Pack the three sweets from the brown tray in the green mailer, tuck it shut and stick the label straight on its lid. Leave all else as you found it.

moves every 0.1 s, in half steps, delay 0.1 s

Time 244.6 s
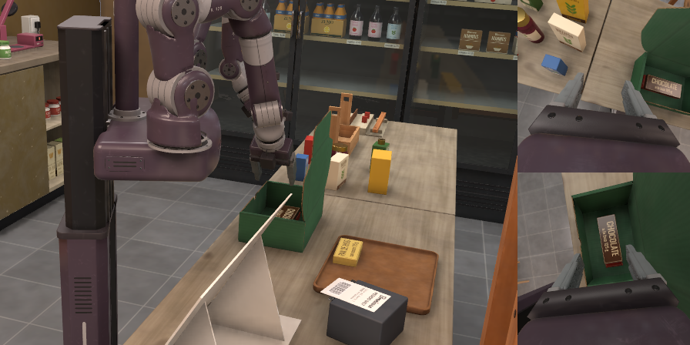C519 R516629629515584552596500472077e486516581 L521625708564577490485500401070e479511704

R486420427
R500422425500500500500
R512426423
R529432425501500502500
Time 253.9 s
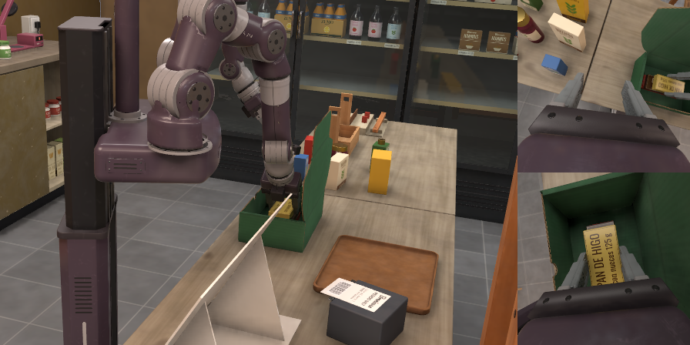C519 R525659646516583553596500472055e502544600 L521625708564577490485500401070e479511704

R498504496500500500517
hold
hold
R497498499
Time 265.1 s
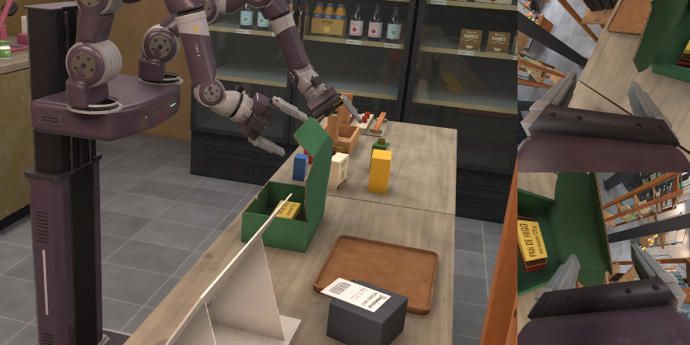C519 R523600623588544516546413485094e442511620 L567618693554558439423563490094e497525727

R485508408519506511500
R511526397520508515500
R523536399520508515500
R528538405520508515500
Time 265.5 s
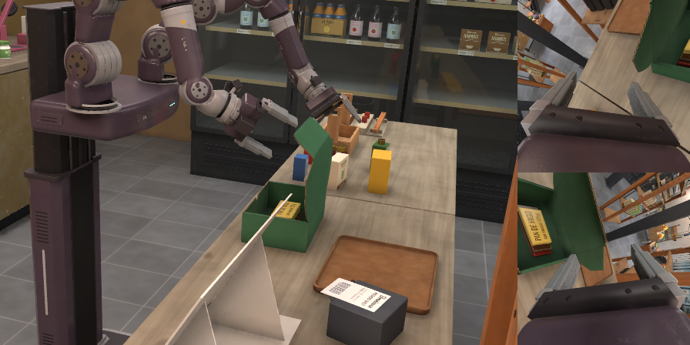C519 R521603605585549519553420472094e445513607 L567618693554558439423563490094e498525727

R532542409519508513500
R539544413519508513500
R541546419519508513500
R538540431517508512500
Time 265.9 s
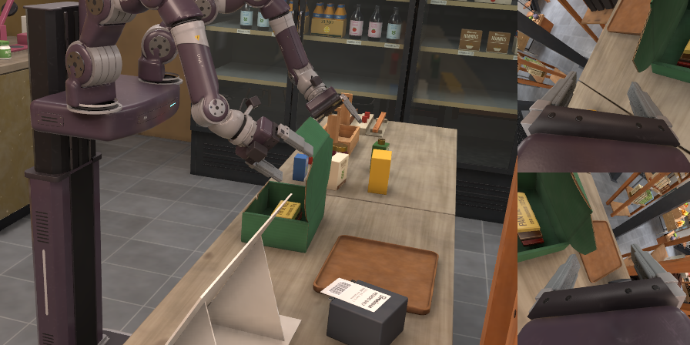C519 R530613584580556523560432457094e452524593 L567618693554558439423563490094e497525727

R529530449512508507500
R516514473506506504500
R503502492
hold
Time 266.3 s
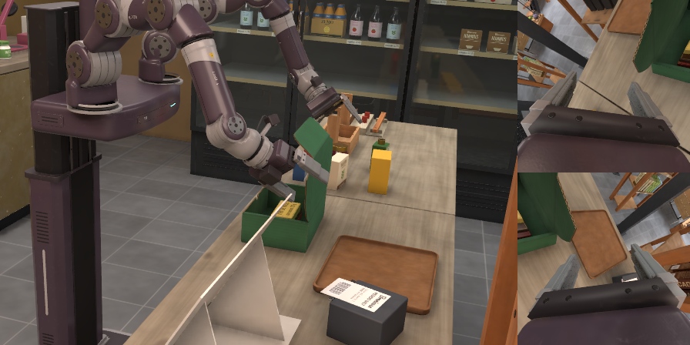C519 R534618576578558524561438451094e455529589 L567618693554558439423563490094e497525727

hold
hold
hold
R501498502
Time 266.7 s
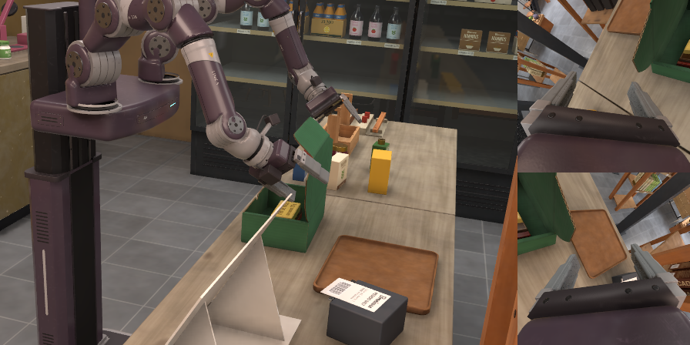C519 R534618577578557523560437451094e455529589 L567618693554558439423563490094e497525727

hold
R499498503
hold
hold
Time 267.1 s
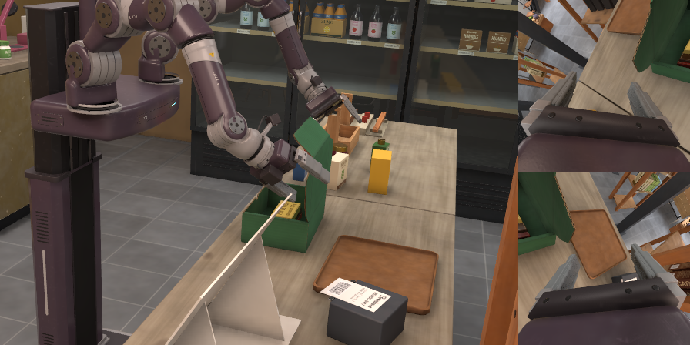C519 R534618577579557523560437451094e455529589 L567618693554558439423563490094e497525727

hold
R522508505500498500500 L515510484
R547518511 L531522468
R564524514500496500500 L541530456
R560524518 L537530456
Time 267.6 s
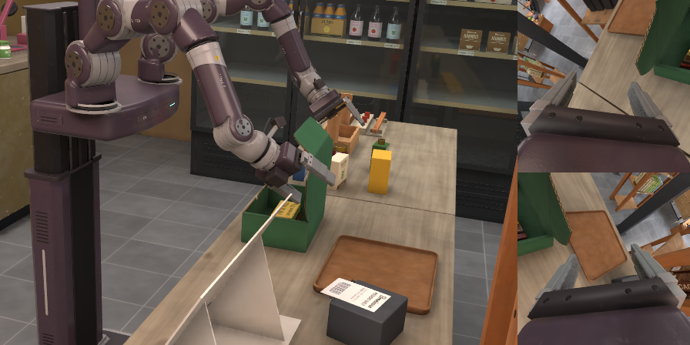C519 R543621579578558525562438452094e461535590 L573622688554558439422562490094e501531723

R526518523 L507520468499498498500
R488508526 L474508483
R464500526 L454502497
R457500522 L453502503
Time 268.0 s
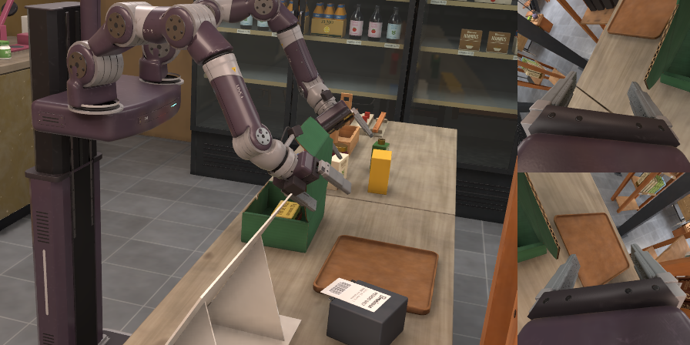C519 R545624583578558525562438452094e462536592 L572625683555557439423563490094e501532720

R461502521 L454504502
R465504525 L455504495
R467504533 L455504488
R470502540 L456502481
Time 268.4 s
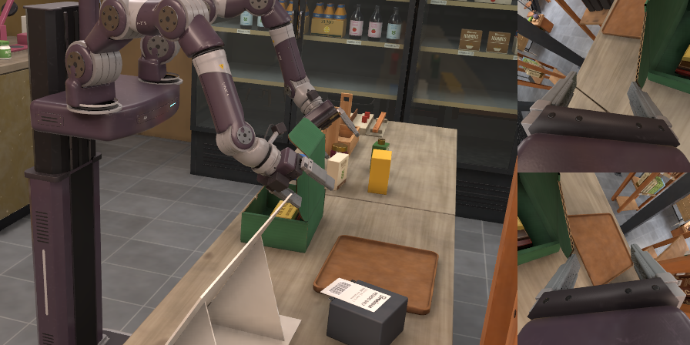C519 R536624587578558524562437453093e459532593 L562626684555558440423563490093e499529720

R479500545502498499500 L461500474498502501500
R488496545502496499500 L468496469501504502500
R496490544499492503500 L475492465502508504500
R503484545498486505500 L479486461504514503500
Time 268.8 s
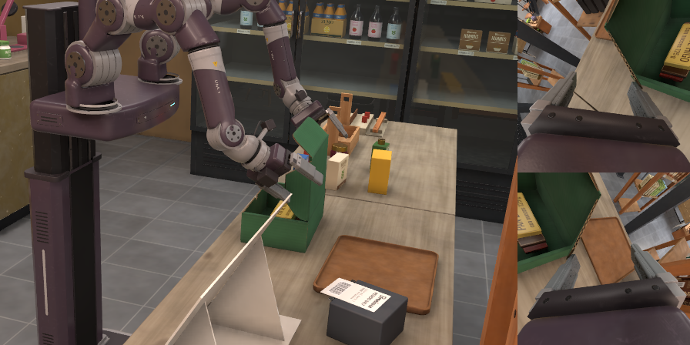C519 R532624595577558526563437454094e459529597 L555625678553558439422563492094e496527716

R508486545497478508500 L483486459506522504500
R510490544494470512500 L485490459512530506500
R510494540493466512500 L488494461514534507500
R510496535492464511500 L492496464514534507500
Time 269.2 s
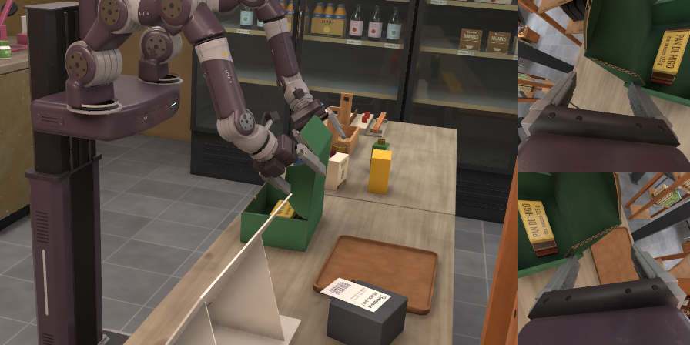C519 R534622604567565536574440469094e462527601 L552623670540564435421560510094e496524712

R508498527494470510500e523500502 L493498472512530506500e506502490
R507498523494478507500e514500502 L494498478508524503500e510504489
R501498517497486504500 L497498488504514500500
hold
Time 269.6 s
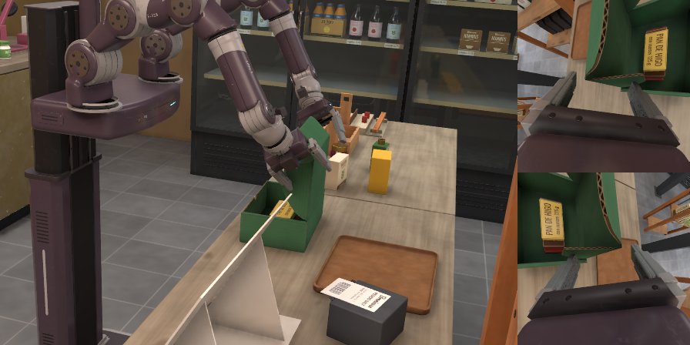C519 R536622609555570545582444487094e465527601 L551623664525571434423556531094e497525710

hold
hold
R482506509497494499467 L478506501502504499467
R465516514493488499460 L461514505505510497460
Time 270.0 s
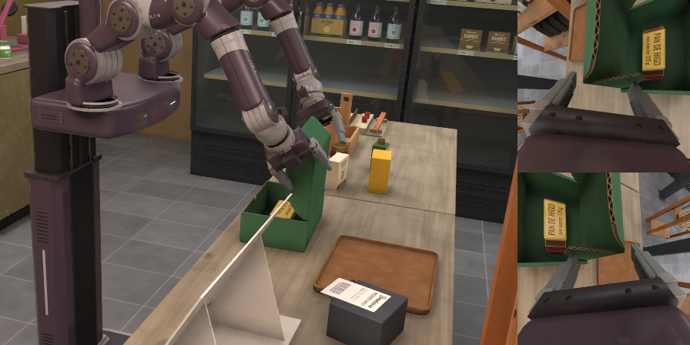C519 R536622610554571546582444489089e466526601 L551623664524571434424556532093e497524710

R455520517492486497478 L451520508506514495472
R453522518489486496494 L449524509507514492494
R456526514488488493500 L451526510508512489500
R458530513485490492500 L453530509508510485500
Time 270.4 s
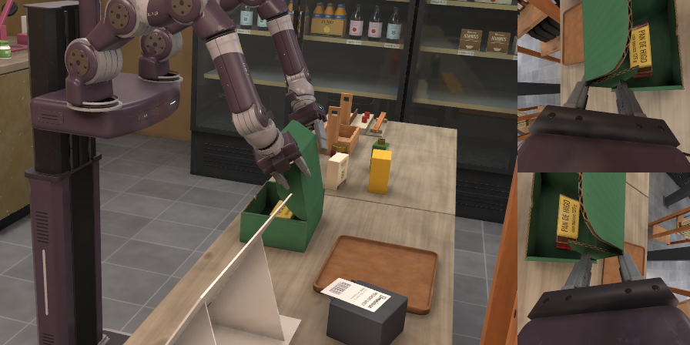C519 R526628613551573545581441503048e464526602 L540628666522574436431558543048e495524710

R459530513483492488500 L458532509508508481500
R461532512482494486495 L459532511509506478495
R464534508479498483500 L461534512509502476500
R464534504477502480500 L467534514509500472500
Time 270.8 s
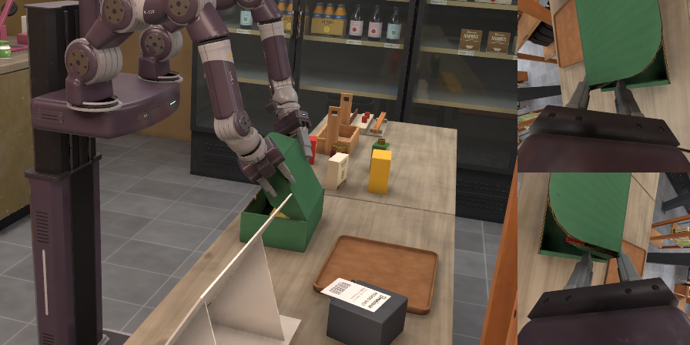C519 R520633615556573540575436513044e462528603 L534634668529574439441564549044e493526709

R469530499480504481500 L474530515510498473500
R477524498483504484500 L482524517508498479506
R486514498 L500504524503496492500
R493504499496500497500 L518482529498490505500
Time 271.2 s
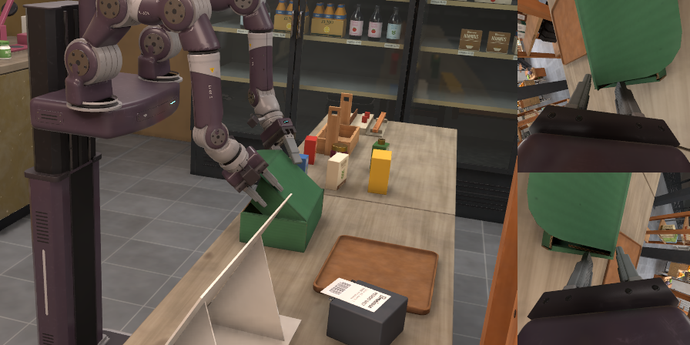C519 R514639615566570529567428521044e460532605 L530640672542571443451570551050e492530709

L532456516493480523500
L537446498490470536460
L534456479489464543460
L527476463487464544464
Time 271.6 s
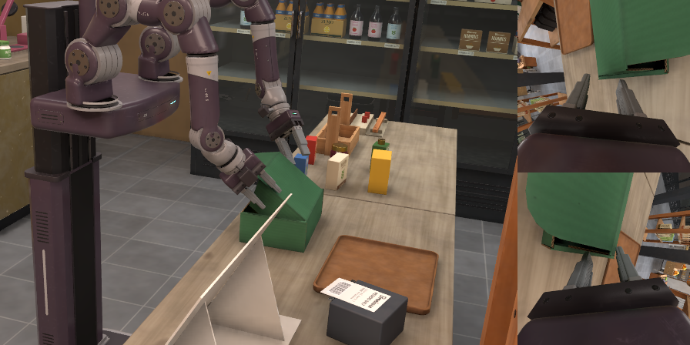C519 R514639615566570529567428521044e460532604 L536631673538575446432562538020e491522709

L518496449487464544500
R498500501 L513510443487464544500
L511514439487462542500
L510514438487462542500
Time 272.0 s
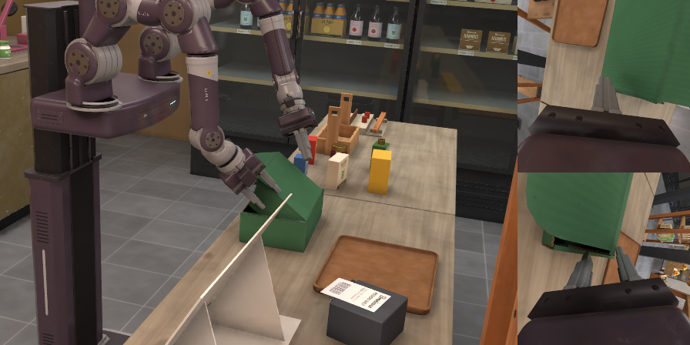C519 R514639615566570529567428521044e460532604 L540632662527581447409538513000e494523702

L508514437487462542500
R497498499500500500506 L506516438487464542500
R497490484501502502500 L497520442488470535500
R502474471505504506500 L486528447490478527500
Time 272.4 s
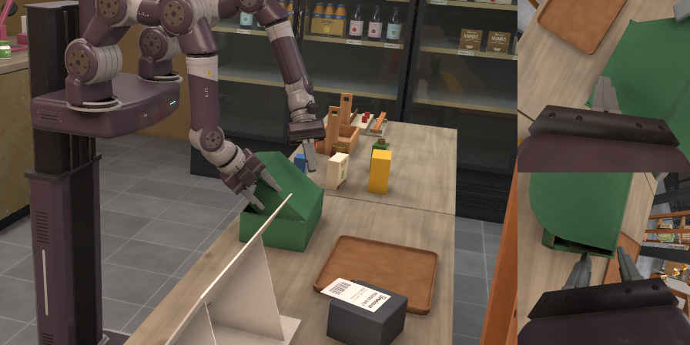C519 R514639614566570529567428521050e460531604 L542636649516583446401510486000e497530695

R508446474515508513500 L476530458495486513500
R509426491524510518460 L470528470
R488432526522510518460 L480516485
R461452558518508516462 L489508496498500501500
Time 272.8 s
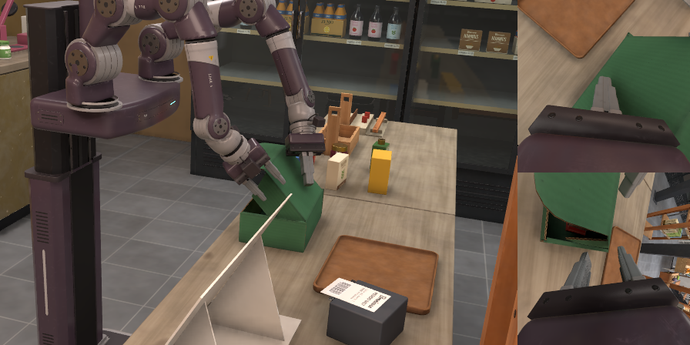C519 R515627612560573534575435507009e457520603 L538642641513582445403501478000e497534689

R443472576515506513500
R436482581513506509500
R435486582513504509500
R435488582511504508500 L496500502
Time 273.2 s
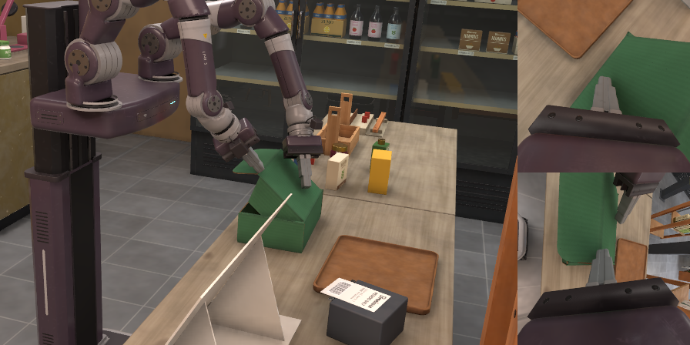C519 R504622625557574537580440498000e452513612 L538642641513582444403500478000e497535689

R440490584511504508500
R449494584510502506500
R471500575
R495506560503500501500
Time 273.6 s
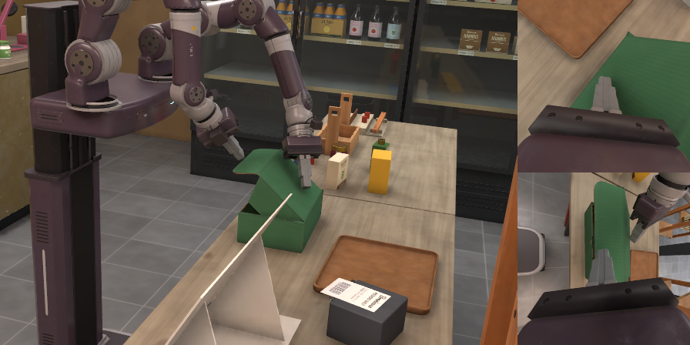C519 R493621642554574540583444492000e449510622 L538642641513582444403500477000e497535689

R503506534
hold
hold
hold
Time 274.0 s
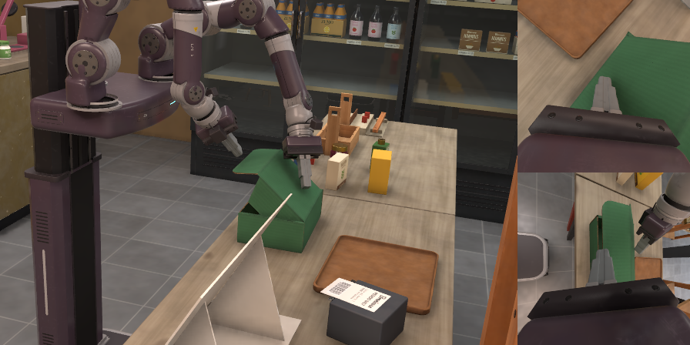C519 R493622648554574541583445491000e450511625 L538642641513582444403500477000e497535689

R505518506500502500500e507520506
R512536512500504500500
R511546510500504500500 L496500502
R506548504 L496502502
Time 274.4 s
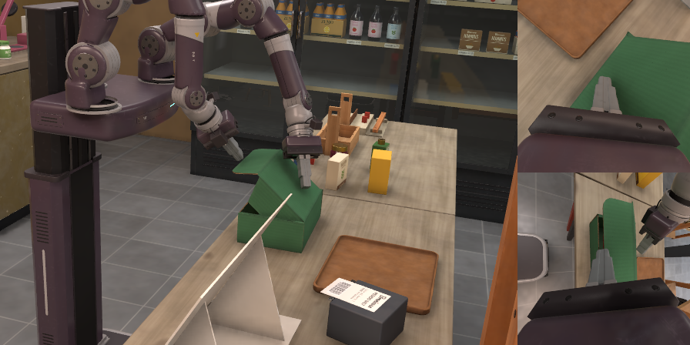C519 R495627649554574540583445490000e454517627 L537642641513582444403500477000e497535690

R504552500 L496504500
R507550497 L496504500
R515546495 L496504500
R523542493 L496504502
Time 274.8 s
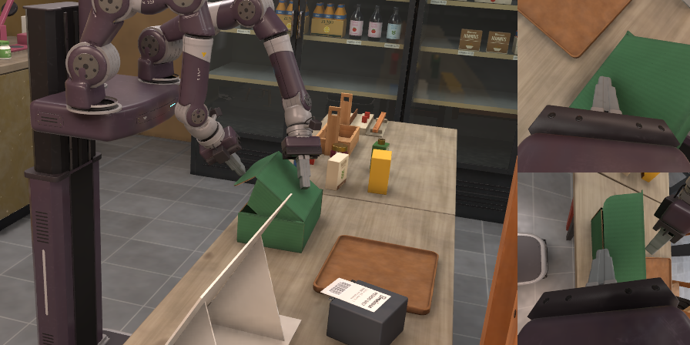C519 R497638649554574540583445489000e461528626 L537643641513582444403500477000e497535690

R532532489
R541522487
R544512486 L498500501
R542506487
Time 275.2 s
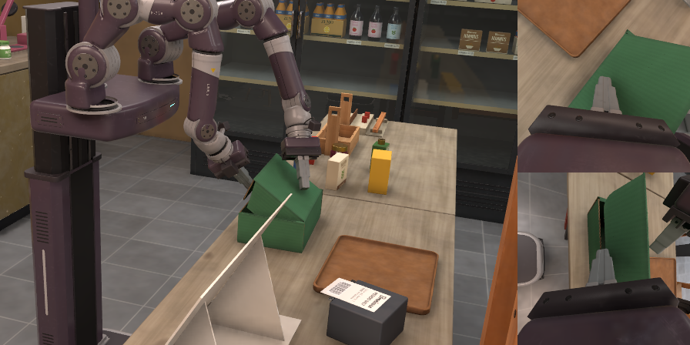C519 R504645647554574540583445490000e466533624 L537643641513582444403500477000e497535690

R529500491
hold
hold
hold
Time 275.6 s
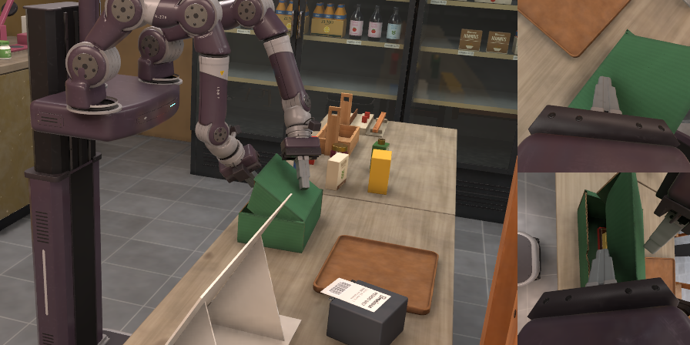C519 R509645646554574540583445489000e467534623 L537643641513582444403500477000e497535690

R493504499 L496504500
R488508499 L494506501
R485508501 L492510502
R484502503 L492512502
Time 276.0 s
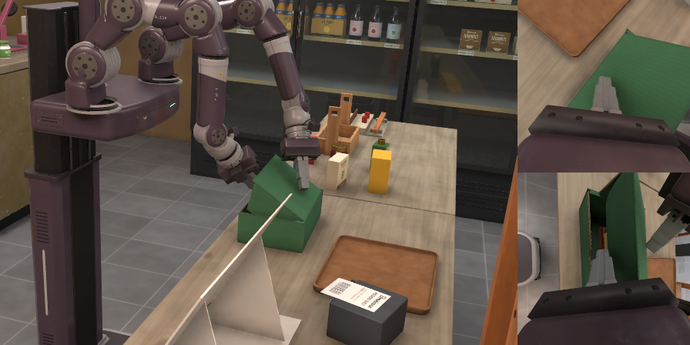C519 R507647646554574540583445489000e467535623 L536644641513582444403500477000e497536689

R480500505 L492514502
R478498506 L490516502
R470494507 L486518504
R459486506500500500528 L486520504
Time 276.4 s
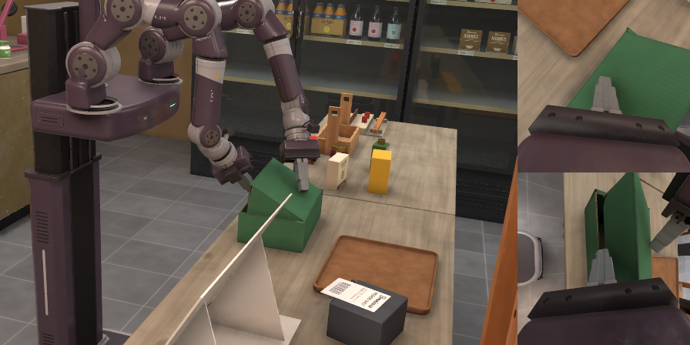C519 R503647647554574540583445489000e466535624 L536645641514582444403500477000e497537689

R443470492499502498500 L488522503
R432458473496506497500 L492520502
R449456438491514491500 L494518501
R473464409487522486500 L494516501
